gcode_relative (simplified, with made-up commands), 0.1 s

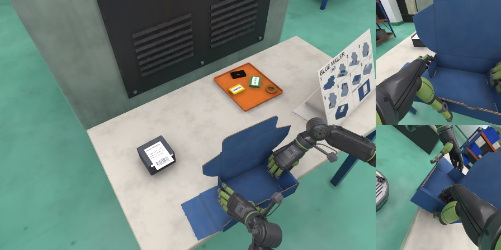R 505 -117 44, 1 3 -100, 11 99 3, 20, tips 15 33 123, 20 67 125, 4 68 124, -12 69 121, -28 67 109. L 502 74 57, 31 -50 -81, -90 -42 -9, 96, tips 15 30 111, 26 -130 107, 4 -127 110, -12 -122 112, -28 -117 92. Base. Camera 223 414 989, 56 -29 -77, -52 -85 -6

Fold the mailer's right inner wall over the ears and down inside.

T1 G91 G1 X-0.4 Y-0.8 Z0.8 A1.6 B-0.4 C0.0 S3.9
T2 G91 G1 X0.0 Y0.0 Z0.0 A0.0 B0.0 C0.0 S95.5
